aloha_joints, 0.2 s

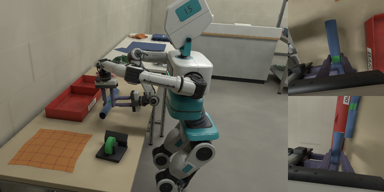R joints 102 -16 -142 119 38 -114 72, 469 -68 79, 97 -20 -15, -14 3 -99, 31. L joints 100 -1 -104 60 111 -89 -46, 493 -23 78, -13 4 -99, 96 -25 -13, 37. Torso joints 293. Base. Camera 386 1333 770, -7 -91 -42, -100 5 5
[1.745, -0.025, -1.815, 1.042, 1.940, -1.546, -0.802, 0.29, 1.774, -0.283, -2.476, 2.075, 0.661, -1.992, 1.252, 0.24, 0.293, 0.000, 0.000, 0.000]

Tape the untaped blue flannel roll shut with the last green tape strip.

[1.740, -0.031, -1.815, 1.027, 1.944, -1.553, -0.811, 0.22, 1.772, -0.283, -2.476, 2.071, 0.660, -1.997, 1.256, 0.20, 0.293, 0.000, 0.000, 0.000]
